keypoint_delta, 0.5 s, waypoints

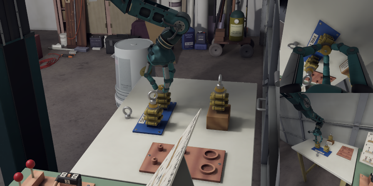R 53 553 1259, 2 100 0, 97 -2 -25, 34, tips 0 -25 153, 22 13 152, -22 12 152. Base. Camera 647, -2 42 91, 100 5 0

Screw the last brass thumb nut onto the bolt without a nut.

R500501501517498449477500552t500500500i500500500m500500500 B500500500
